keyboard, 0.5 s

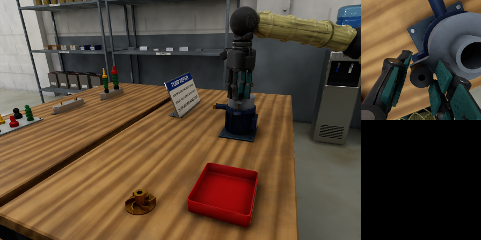R 198 213 784, 0 100 1, 92 -1 40, 36. Camera 390, -1 36 93, 100 3 0

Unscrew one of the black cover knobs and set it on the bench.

> d1 f1 e56 j1
